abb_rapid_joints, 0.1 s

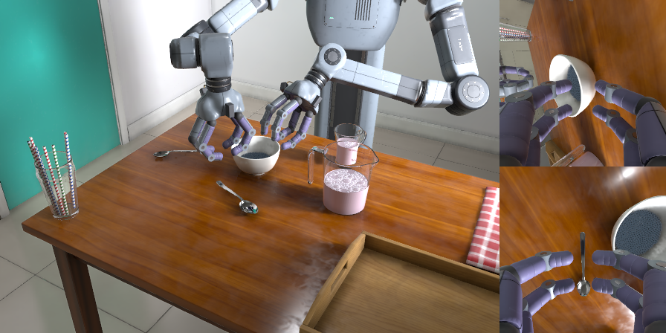R joints 55 37 -38 75 -125 106 63, 703 -249 99, 2 2 -100, -72 69 0, 24, tips 22 -21 156, 22 22 156, -22 22 156, -22 -22 156. L joints 31 26 -73 124 3 -71 48, 537 -149 76, 61 -45 -66, -53 39 -75, 34, tips 22 27 176, 22 -26 176, -22 -26 176, -22 26 176. Torso joints 544. Camera 1759 96 741, -83 -22 -52, -25 97 -1
T_ROB_R: MoveAbsJ [54.6,36.9,-37.6,74.9,-125.1,105.7,63.4], vmax, fine, tool0;
T_ROB_R: g_MoveTo 24.2;
T_ROB_R: Set_thumb [22.1,-21.4,155.7];
T_ROB_R: Set_index [22.1,21.9,155.6];
T_ROB_R: Set_middle [-22.1,21.9,155.6];
T_ROB_R: Set_ring [-22.1,-21.9,155.6];
T_ROB_L: MoveAbsJ [31.1,26.2,-73.0,124.4,3.4,-70.7,47.8], vmax, fine, tool0;
T_ROB_L: g_MoveTo 34.1;
T_ROB_L: Set_thumb [22.1,27.0,175.8];
T_ROB_L: Set_index [22.1,-26.2,175.6];
T_ROB_L: Set_middle [-22.1,-26.2,175.6];
T_ROB_L: Set_ring [-22.1,26.0,175.6];
Set_torso [544.0];

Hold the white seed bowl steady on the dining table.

T_ROB_R: g_MoveTo 24.5;
T_ROB_R: Set_thumb [22.1,-21.3,155.7];
T_ROB_R: Set_index [22.1,22.1,155.6];
T_ROB_R: Set_middle [-22.1,22.1,155.6];
T_ROB_R: Set_ring [-22.1,-22.1,155.6];
T_ROB_L: MoveAbsJ [30.8,25.7,-73.2,122.5,2.8,-69.1,47.8], vmax, fine, tool0;
T_ROB_L: g_MoveTo 34.3;
T_ROB_L: Set_thumb [22.1,27.9,176.1];
T_ROB_L: Set_index [22.1,-26.0,175.8];
T_ROB_L: Set_middle [-22.1,-26.0,175.8];
T_ROB_L: Set_ring [-22.1,25.9,175.8];
